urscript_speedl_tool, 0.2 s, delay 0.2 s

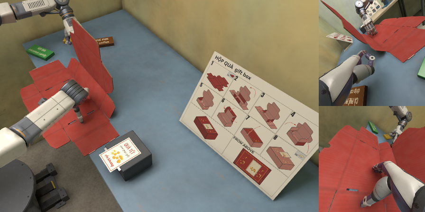R -326 783 658, 0 100 2, -32 -2 95, 96, tips 15 -11 123, 21 106 124, 5 101 127, -13 107 122, -28 103 103. L -415 768 1050, 7 99 -12, -51 14 85, 0, tips 45 -88 69, 27 -143 97, 6 -40 64, -10 -38 59, -22 -38 55. Camera 1604, 0 76 65, 100 1 0

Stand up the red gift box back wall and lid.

speedl(in_tool([0.055, 0.053, -0.066, -0.16, -0.03, 0.31]), a=5) # right
rq_move(0) # right
set_thumb([-0.001, -0.005, 0.000]) # right
set_index([0.000, 0.000, 0.000]) # right
set_middle([-0.001, 0.012, -0.003]) # right
set_ring([0.000, 0.000, 0.000]) # right
set_little([0.000, 0.000, 0.000]) # right
speedl(in_tool([0.000, 0.000, 0.000, 0.00, 0.00, 0.00]), a=5) # left
rq_move(255) # left
set_thumb([0.000, 0.000, 0.000]) # left
set_index([0.000, 0.000, 0.000]) # left
set_middle([0.000, 0.000, 0.000]) # left
set_ring([0.000, 0.000, 0.000]) # left
set_little([0.000, 0.000, 0.000]) # left
